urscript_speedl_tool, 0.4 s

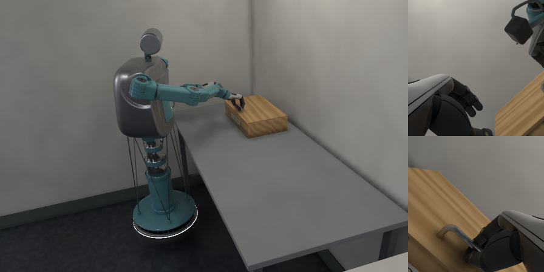R 169 841 2072, 25 97 7, 93 -26 25, 0, tips 14 44 124, 20 52 125, 4 49 124. L 42 777 2229, 70 69 18, -67 72 -18, 32, tips 15 -23 124, 21 -71 125, 4 -71 125. Base. Camera 963, -4 44 90, 100 8 0

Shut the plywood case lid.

speedl(in_tool([-0.001, 0.002, -0.008, 0.00, 0.00, 0.00]), a=5) # right
rq_move(185) # right
set_thumb([-0.004, -0.082, 0.014]) # right
set_index([0.004, 0.064, 0.012]) # right
set_middle([-0.002, 0.046, 0.007]) # right
speedl(in_tool([0.000, 0.000, 0.000, 0.00, 0.00, 0.00]), a=5) # left
rq_move(171) # left
set_thumb([0.000, 0.000, 0.000]) # left
set_index([0.000, 0.000, 0.000]) # left
set_middle([0.000, 0.000, 0.000]) # left
set_base([0.000, 0.000, 0.000])
